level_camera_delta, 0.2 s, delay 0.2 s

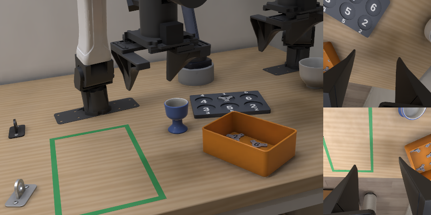R -37 224 645, -4 100 4, 88 1 47, 75. L 228 225 831, 2 100 4, 92 -3 39, 75. Camera 1178, -3 40 92, 100 7 0

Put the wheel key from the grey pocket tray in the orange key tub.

R503504504500501501494 L503504503502500499500
